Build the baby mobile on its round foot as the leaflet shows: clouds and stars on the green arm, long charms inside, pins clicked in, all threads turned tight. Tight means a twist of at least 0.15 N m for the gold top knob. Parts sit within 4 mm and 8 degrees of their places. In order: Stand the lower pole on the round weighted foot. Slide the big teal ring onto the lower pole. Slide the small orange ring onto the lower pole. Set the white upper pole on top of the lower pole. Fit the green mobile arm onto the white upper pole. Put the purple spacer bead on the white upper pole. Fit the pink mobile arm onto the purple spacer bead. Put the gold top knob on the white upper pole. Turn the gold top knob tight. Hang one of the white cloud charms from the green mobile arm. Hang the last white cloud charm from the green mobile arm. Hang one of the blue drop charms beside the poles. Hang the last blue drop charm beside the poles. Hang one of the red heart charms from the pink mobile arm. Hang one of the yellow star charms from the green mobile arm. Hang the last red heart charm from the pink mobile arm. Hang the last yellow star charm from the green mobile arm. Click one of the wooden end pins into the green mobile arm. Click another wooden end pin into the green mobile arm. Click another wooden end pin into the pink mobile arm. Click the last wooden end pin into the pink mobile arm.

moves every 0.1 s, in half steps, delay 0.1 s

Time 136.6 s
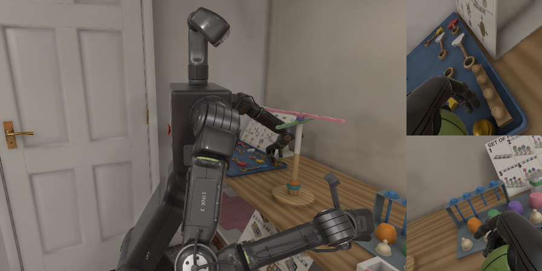C515 R598601415507549587600496494047t515504625i516589626m506543574r490540566l479539560e497602370 L602636609499600500538500408047t514487625i524425626m506425625r490460566l479461560e546548579

L495516510t502492499
L497516508t502489500
L494514507503500501500t503488500
Lt504487500
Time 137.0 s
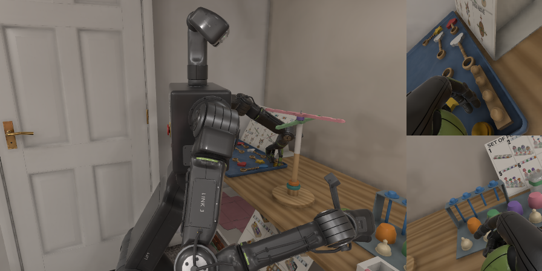C515 R597601415507549587600496494047t515504625i516589626m506543574r490540566l479539560e497602370 L602636610500600499538499408049t512489624i524425626m506425625r490460566l479461560e546549579

Lt505486499
Lt505485499
L493510503t506483499
L495504498t506483499
L497498497t506483498
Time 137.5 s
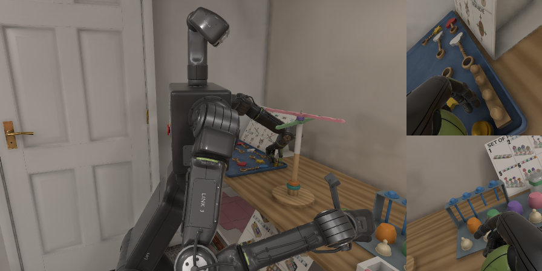C515 R598601415507549587600496494047t515504625i516589626m506543574r490540566l479539560e497602370 L602636609500600499538499408047t513487624i524425626m506425625r490460566l479461560e546549579

L498492494t505484498
L499490496
hold
Lt499501500
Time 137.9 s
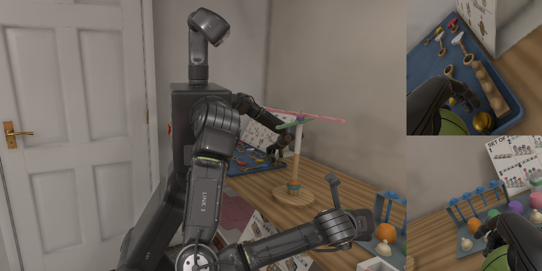C515 R598601416507549587600496494047t515504625i516589626m506543574r490540566l479539560e497602370 L602635608499600500538500408033t519473623i524425626m506425625r490460566l479461560e546548579

Lt497509501
Lt496511502
Lt497508501
L499498498
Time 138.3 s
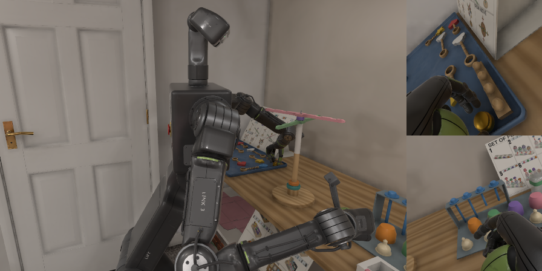C515 R598601416507549587600496494047t515504625i516589626m506543574r490540566l479539560e497602370 L602635608499600500538501408038t516478624i524425626m506425625r490460566l479461560e546548579

hold
L499498498
hold
hold
L498496505
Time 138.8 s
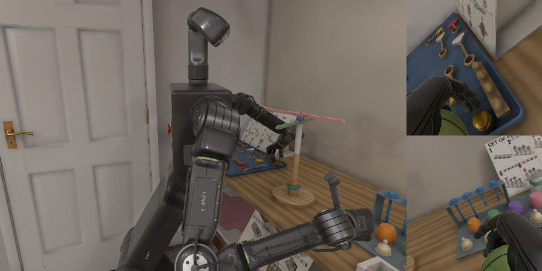C515 R598601416507549587600496494047t515504625i516589626m506543574r490540566l479539560e497602370 L602635608499600500538501408042t515482624i524425626m506425625r490460566l479461560e546548579

L498494511
L495496515
L493498516
L491498516e501498502
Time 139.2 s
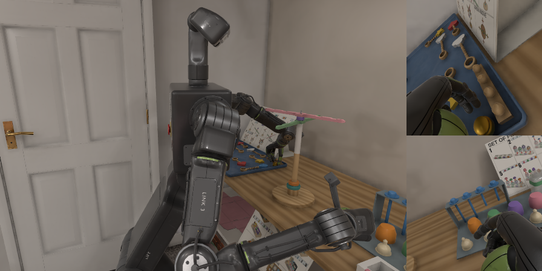C515 R598601416507549587600496494047t515504625i516589626m506543574r490540566l479539560e497602370 L602635610499600500538501408042t515482624i524425626m506425625r490460566l479461560e546548579

L491496516e501496502
L491496516
L491498514
L494498502
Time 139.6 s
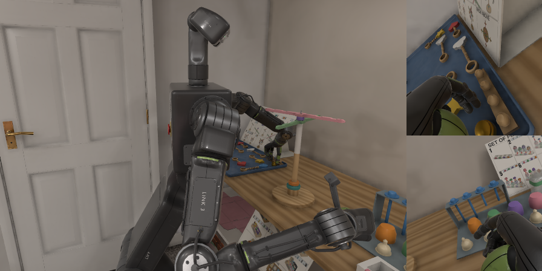C515 R598601416507549587600496494047t515504625i516589626m506543574r490540566l479539560e497602370 L600634614499600500538501408042t515482624i524425626m506425625r490460566l479461560e545547580

L500498494
L502498493
L500498496
hold
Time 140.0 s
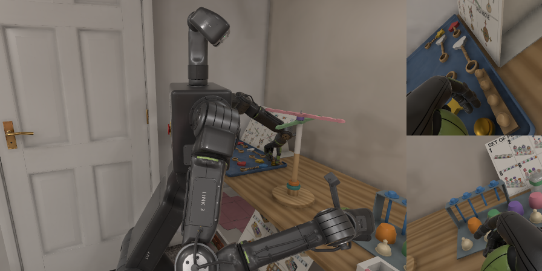C515 R598601416507549587600496494047t515504625i516589626m506543574r490540566l479539560e497602370 L600635613499600500538501408042t515482624i524425626m506425625r490460566l479461560e545547580

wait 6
L499504498
L499510498498498501500
L499514498
L500512500500500500500
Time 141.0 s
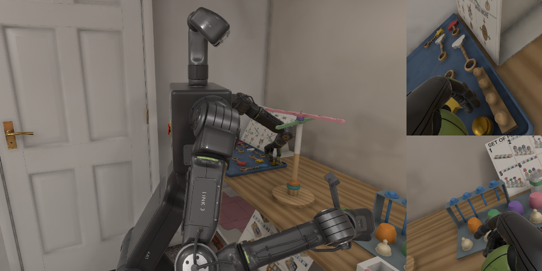C515 R598601416507549587600496494047t515504625i516589626m506543574r490540566l479539560e497602370 L600636613499600500539500408042t515482624i524425626m506425625r490460566l479461560e545548579

L497506499
hold
hold
hold
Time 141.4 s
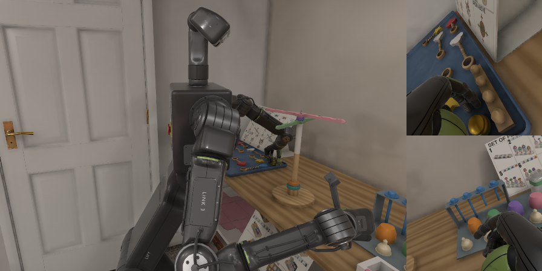C515 R598601416507549587600496494047t515504625i516589626m506543574r490540566l479539560e497602370 L600638613499600500539500408042t515482624i524425626m506425625r490460566l479461560e546550578

Lt501491500i497507500m498508500
Li497509500m498509500
hold
hold
Lt500495500i500505499
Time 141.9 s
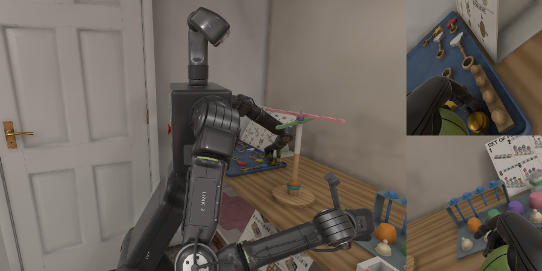C515 R598601416507549587600496494047t515504625i516589626m506543574r490540566l479539560e497602370 L600638613499600500539500408028t516475625i521432626m504433626r490460566l479461560e546550579

Lt500493499i501507498m500501499
Lt501491498i501508498m500502499
Lt501490498i500509498
Lt501488497i499509498
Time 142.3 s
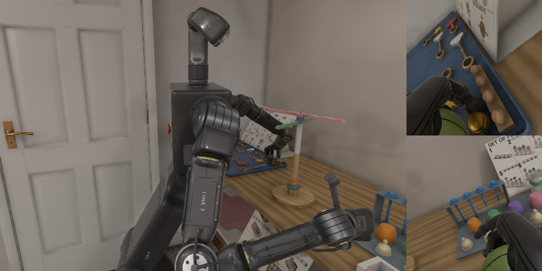C515 R598601416507549587600496494047t515504625i516589626m506543574r490540566l479539560e497602370 L600638613499600500539500408026t516474625i522433625m504434625r490460566l479461560e546550579

Lt501487497i498510498m501502500
hold
hold
L498468501
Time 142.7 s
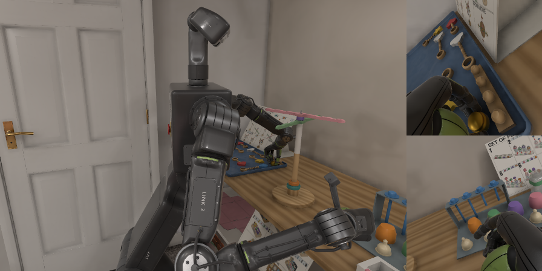C515 R598601416507549587600496494047t515504625i516589626m506543574r490540566l479539560e497602370 L600638613499600500539500408025t515474625i521433626m505434626r490460566l479461560e546550579

L499436496
L493410483498498505500
L487396466495494510500e493442516
L484392448494490517500e500440504
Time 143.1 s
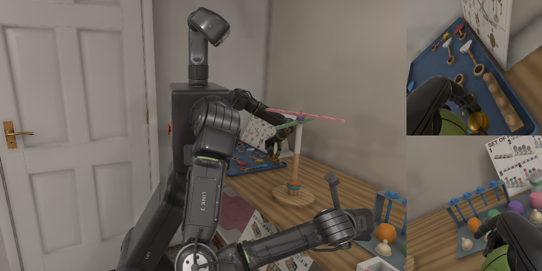C515 R598601416507549587600496494047t515504625i516589626m506543574r490540566l479539560e497602370 L600624611497600499540500408025t515474625i521433626m505434626r490460566l479461560e543543582

L478396433491490521500e506450498
L477396425489492521500e503454497
L473400427491492521500e500456496
L471400426492494518500e498454494
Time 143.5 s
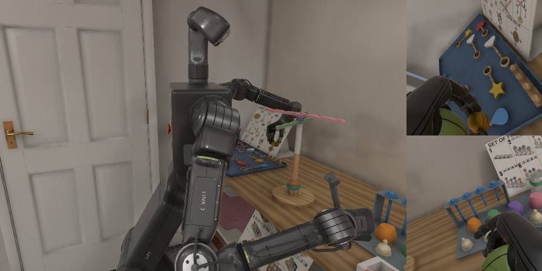C515 R598601416507549587600496494047t515504625i516589626m506543574r490540566l479539560e497601370 L595601597483598492546501411025t515474625i521433626m505434626r490460566l479461560e542531583

L470400424491498514500e497444493
L470398424490502513500e496436489
L475398424491506510500e498422479
L483398423494510507500e499408466
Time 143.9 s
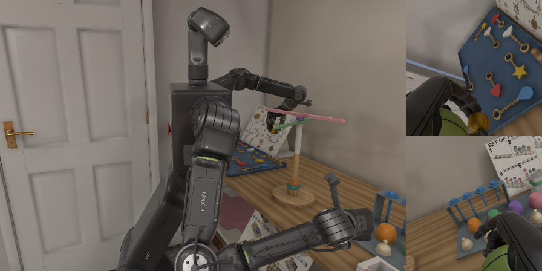C515 R598601416507549587600496494047t515504625i516589626m506543574r490540566l479539560e497602370 L589580581474596487546500411025t515474625i521433626m505434626r490460566l479461560e541519582

L489394423495512504500e501400452
L499392425496516501500e502406444
L509392425496518500500e503414437
L520394425499520498500e506422427
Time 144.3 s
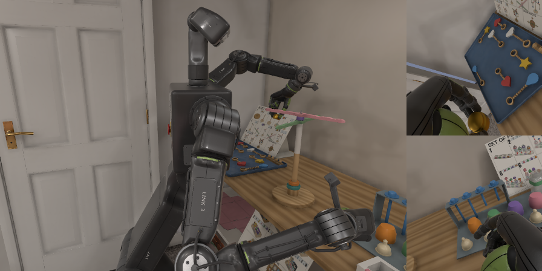C515 R598601416507549587600496494047t515504625i516589626m506543574r490540566l479539560e497602370 L588557564471595487536498407025t515474625i521433626m505434626r490460566l479461560e540499573

L527398427500522496500e505432421
L534406422501526491500e507444420
L538414416502528489500e508454422
L535434403503532481500e505462429
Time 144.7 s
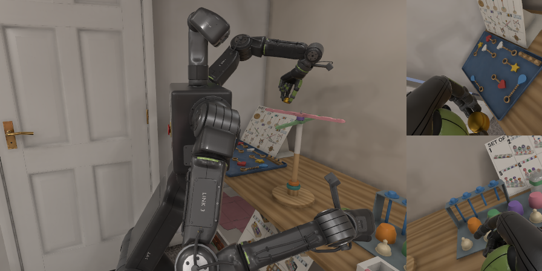C515 R598601416507549587600496494047t515504625i516589626m506543574r490540566l479539560e497602370 L595536548474596492519497402025t515474625i521433626m505434626r490460566l479461560e541483557

L524458392503534475500e495468444
L504492391503532469500e485472463
L490520403500530468500e480476482
L486540443500518478500
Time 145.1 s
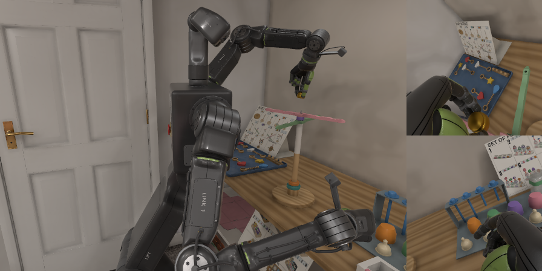C515 R598601415507549587600496494047t515504625i516589626m506543574r490540566l479539560e497602370 L600531525492600500494499400025t515474625i521433626m505434626r490460566l479461560e540476544

L493546481498506490500
L498532501
L500510504498500501500
hold
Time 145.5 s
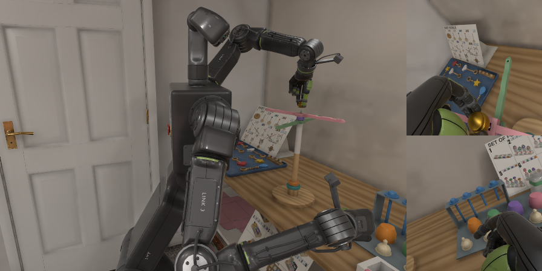C515 R598601416507549587600496494047t515504625i516589626m506543574r490540566l479539560e497602370 L599538520499600499488499401025t515474625i521433626m505434626r490460566l479461560e540475544

hold
hold
L496498501
L497498503
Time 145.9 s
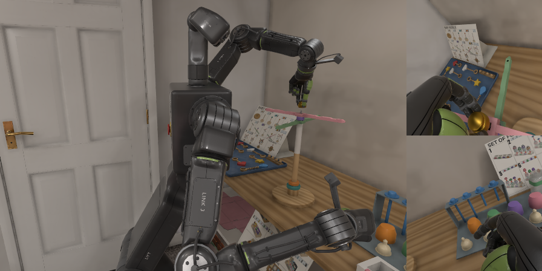C515 R598601415507549587600496494047t515504625i516589626m506543574r490540566l479539560e497602370 L599538519499600499488499401025t515474625i521433626m505434626r490460566l479461560e540475544

L498500505
hold
hold
hold
L493502505493500494500
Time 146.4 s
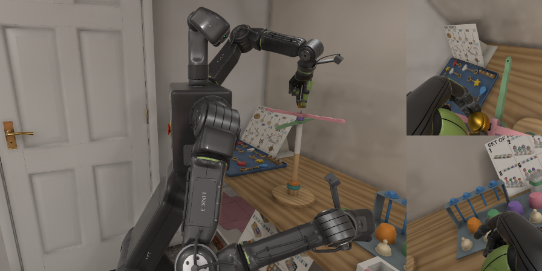C515 R598601415507549587600496494047t515504625i516589626m506543574r490540566l479539560e497602370 L599538520499600499488499401025t515474625i521433626m505434626r490460566l479461560e540476544

L491508506486500491500
L493512505489500494500
L495514504
L499516503
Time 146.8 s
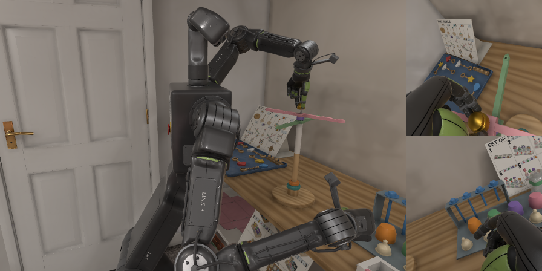C515 R598601416507549587600496494047t515504625i516589626m506543574r490540566l479539560e497602370 L598541520503600493488493401025t515474625i521433626m505434626r490460566l479461560e538476549

L498514501
hold
L496500501
hold
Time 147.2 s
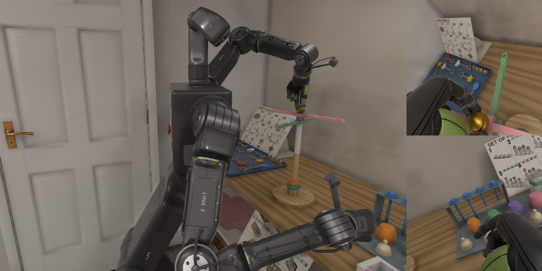C515 R598601415507549587600496494047t515504625i516589626m506543574r490540566l479539560e497602370 L598543520503600493488493401025t515474625i521433626m505434625r490460566l479461560e539477549

hold
L497500503500540500500e481500529
L499500503498582501500
L495500504497596499500
L496500506497596499500e460528580
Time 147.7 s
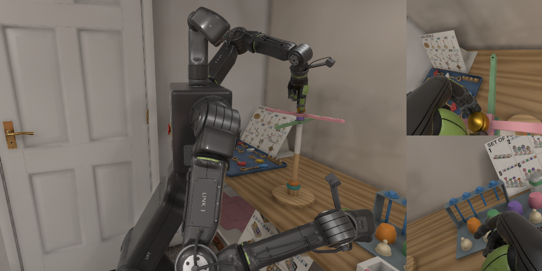C515 R598601415507549587600496494047t515504625i516589626m506543574r490540566l479539560e497602370 L599543520500600492459493409025t516474625i521433626m505434625r490460566l479461560e536478555

L497500503500596500500
L498500501500596500500
L498500501498598501500e473558573
L499500503498598501500
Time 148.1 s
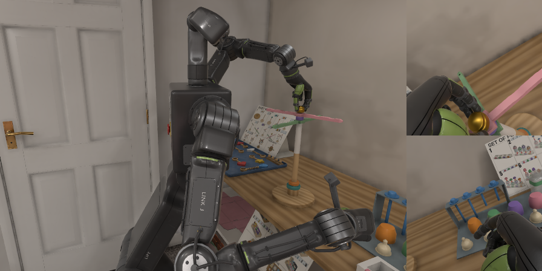C515 R598601416507549587600496494047t515504625i516589626m506543574r490540566l479539560e497602370 L598543520495600493409493459025t516474625i521433626m505434625r490460566l479461560e528486572

L499500503498596501500
L499500503498596501500
L499500503500596500500e509550524
L499500503500596500500
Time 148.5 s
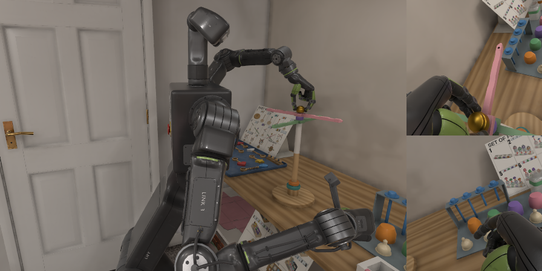C515 R598601416507549587600496494047t515504625i516589626m506543574r490540566l479539560e497602370 L598543521491600498405492531025t516474625i521433626m505434625r490460566l479461560e526499584

L500500500499598503500
L500500500499598503500e546532486
L499500498500598500500
L497500499500598500500
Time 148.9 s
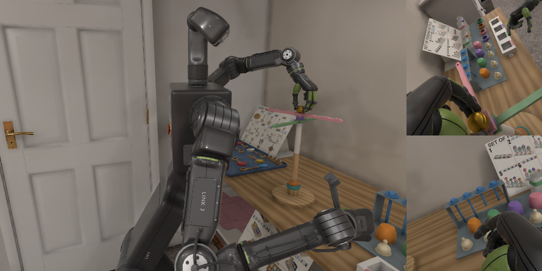C515 R598601416507549587600496494047t515504625i516589626m506543574r490540566l479539560e497602370 L599543521492600504449493586025t516474625i521433626m505434625r490460566l479461560e533507584

L497500499500598500500e564512456
L497500499503598501500
L497500497503596501500
L497500497502590499500e556504439
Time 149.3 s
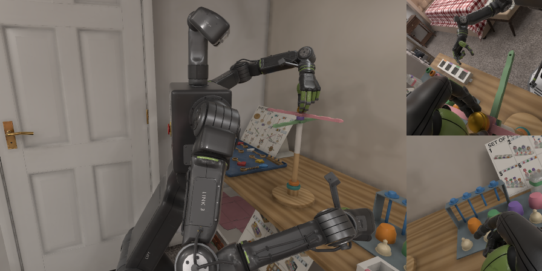C515 R598601416507549587600496494047t515504625i516589626m506543574r490540566l479539560e497602370 L599543521497600507520493598025t516474625i521433626m505434625r490460566l479461560e546511575

L497498499502558499500
L496498501503522501500
hold
hold
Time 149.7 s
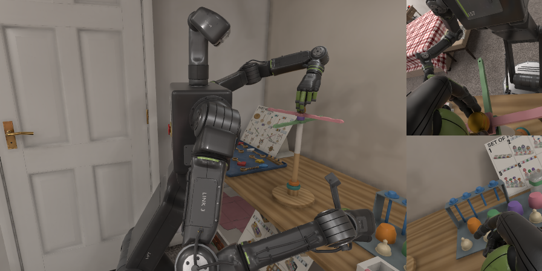C515 R598601415507549587600496494047t515504625i516589626m506543574r490540566l479539560e497602370 L599543520500600508559494580025t516474625i521433626m505434625r490460566l479461560e553511567

hold
hold
hold
Lt499499500i500501500m499500500
Lt500499500i500501500m500501500
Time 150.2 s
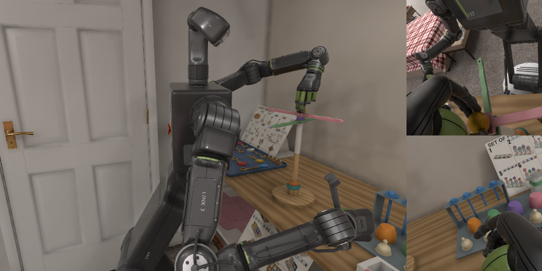C515 R598601415507549587600496494047t515504625i516589626m506543574r490540566l479539560e497602370 L599543521499600508559494580026t516474625i521433626m505434625r490460566l479461560e553511567

Lt500502500i500498500m500498500
Lt500503500i499496500m500495500
Lt500506500i500493500m500492500
Lt500504499i502495499m501495500
Lt500502499i503498499
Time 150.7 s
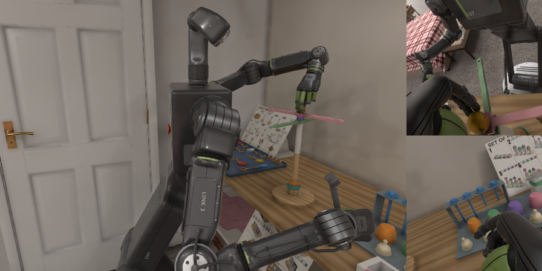C515 R598601416507549587600496494047t515504625i516589626m506543574r490540566l479539560e497602370 L599543521500600509559493580035t516479625i520428626m504429625r490460566l479461560e553511567

Lm501500500
L496500501495478498500t500499500m501500500
L495502504486440497500i501500500e455508556
L492502507486414497500
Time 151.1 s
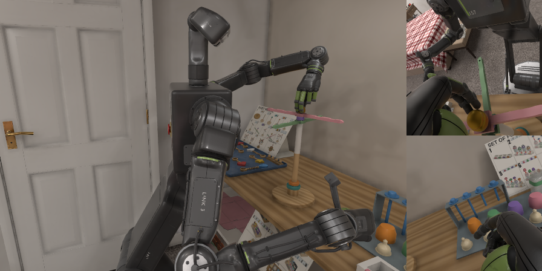C515 R598601415507549587600496494047t515504625i516589626m506543574r490540566l479539560e497602370 L599543521500600507554494584039t516480624i523427625m506427626r490460566l479461560e552512569

L492498507492406497500
L494496502497406499500e431492553
L497498497497406499500t499500500
L497498497499406498500
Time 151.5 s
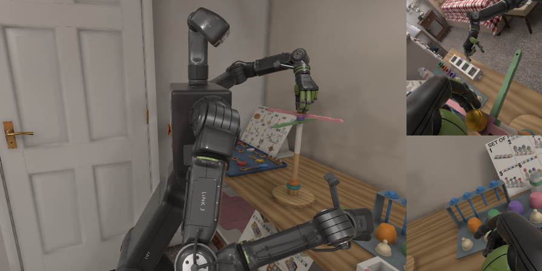C515 R597601416507549587600496494047t515504625i516589626m506543574r490540566l479539560e497602370 L598544522499600501490498600038t516480624i524427625m506427626r490460566l479461560e538512582

L497498497499404498500e444470522
L497498499499406498500
L495496498497410499500
L497498497498408501500e481452484
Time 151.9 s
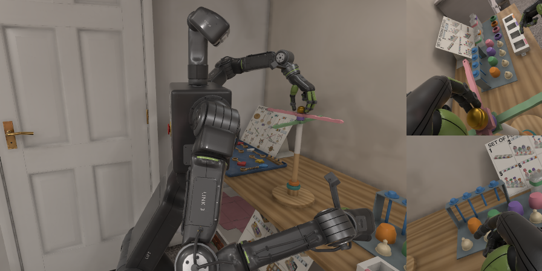C515 R598600416507549587600496494047t515504625i516589626m506543574r490540566l479539560e497601370 L598544521499600501428499569038t515480624i524427625m506427626r490460566l479461560e526506587

L499498496500406500500
L499496496500406500500
L499496496500406500500e521434444
L499498498500404500500
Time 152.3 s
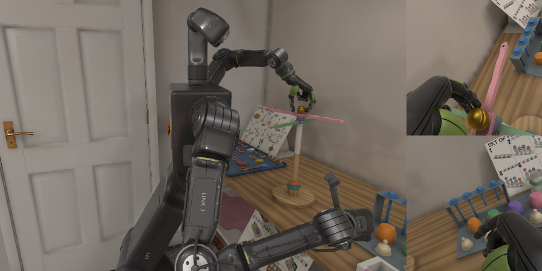C515 R598601416507549587600496494047t515504625i516589626m506543574r490540566l479539560e498602370 L598544521499600500400499507038t515480624i524427625m506427626r490460566l479461560e524495582

L499498498502404499500
L499498498501404502500e541448413
L497498499501406502500
L497498499500406500500
